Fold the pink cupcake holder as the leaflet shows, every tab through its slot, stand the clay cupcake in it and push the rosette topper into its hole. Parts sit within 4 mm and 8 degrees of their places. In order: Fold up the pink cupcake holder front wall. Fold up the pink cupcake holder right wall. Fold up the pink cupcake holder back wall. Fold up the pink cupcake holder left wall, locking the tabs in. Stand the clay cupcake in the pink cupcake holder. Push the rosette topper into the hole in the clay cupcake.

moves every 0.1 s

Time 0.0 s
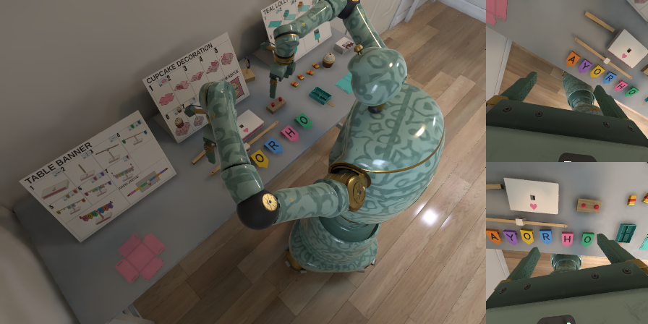C559 R535721465500600501548500588110e592665510 L485701383501600500548500588110e509661316

L501499500
R501499500 B501501501
R501499500 B502504503
L500500499 B505509506
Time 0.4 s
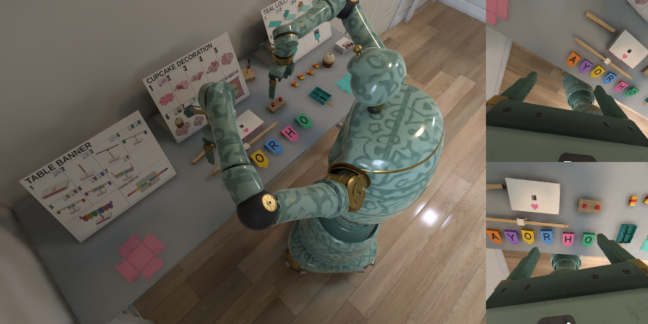C559 R535721465500600500548500588110e591665510 L485701382501600500548500588110e508660316

B507513509
B509518511
B512522514
B514525517
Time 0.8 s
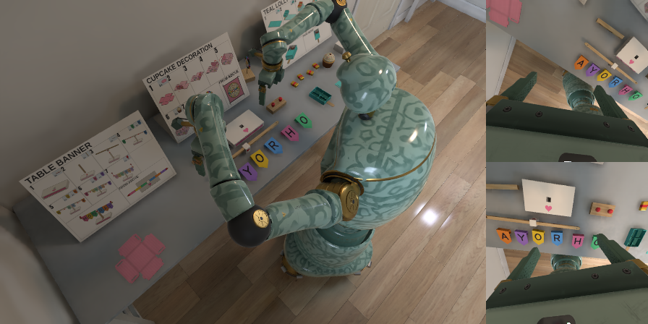C559 R523721455500600501544500590110e580665504 L476701371501600500544500590110e504661307

B515529519
B516532521
B518535523
B520537524
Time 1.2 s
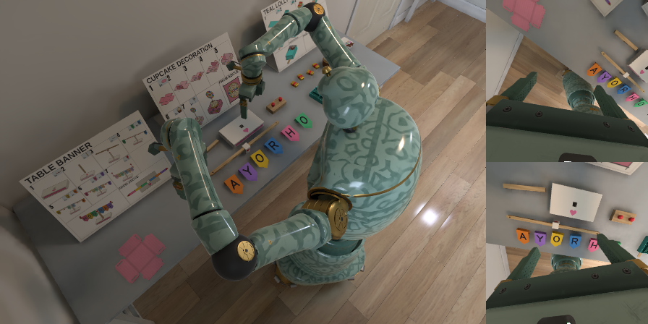C559 R507721442500600501539500592110e559665492 L466701354501600500539500592110e496661291

B521539525
B521541527
B522543528
B522543528
